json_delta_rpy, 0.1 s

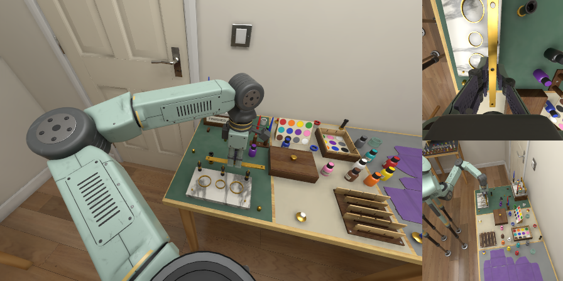R 596 -130 117, 0 0 -100, 94 -33 0, 14. Base. Camera 239 -9 546, 73 -8 -68, -11 -99 0

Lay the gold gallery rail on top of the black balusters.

{"arm": {"position": {"x": 4.6, "y": 8.9, "z": -2.9}, "rotation": {"roll": -0.1, "pitch": 0.0, "yaw": -0.3}, "grip": 0.00}}
